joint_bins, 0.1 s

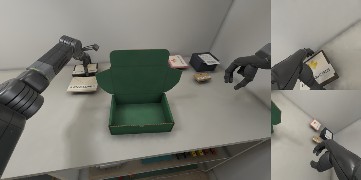R joints 101 76 -71 107 82 -78 26, 497 -375 972, -5 0 -100, 99 10 -5, 25, tips 15 27 124, 24 67 125, 6 66 126, -10 40 66, -21 39 60. L joints 91 21 -68 36 54 -61 26, 771 286 848, 0 0 -100, -98 -19 0, 96, tips 15 23 117, 21 -117 117, 4 -117 118, -12 -118 115, -28 -115 95. Torso joints 189. Base. Head 0 36. Camera 159 -1 1274, 71 0 -71, 0 -100 0

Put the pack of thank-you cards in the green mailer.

128 128 128 128 128 128 128 67 128 128 128 128 128 128 128 128 128 128 128 128 128 128 128 128 128 128 128 128 128 128 255 128 128 128 128 128 128 128 128 128 128 128 128 128 128 128 128 128 128 128 128 128
